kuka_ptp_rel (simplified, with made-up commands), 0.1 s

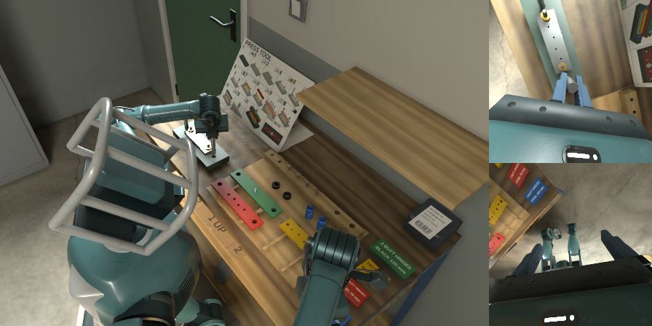R joints 140 43 -109 105 -51 97 -121, 375 -181 337, 0 0 -100, 0 -100 0, 110. L joints 106 118 -99 124 -118 100 -89, 231 583 129, 2 41 -91, 100 -4 0, 15. Torso joints 338. Base. Camera 194 -481 1055, 10 70 -71, 99 -14 0

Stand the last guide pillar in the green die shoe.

L: PTP_REL {A1 -0.06, A2 0.06, A3 -0.09, A4 0.05, A5 -0.06, A6 -0.12, A7 0.05}
L: GRIP(7.3)
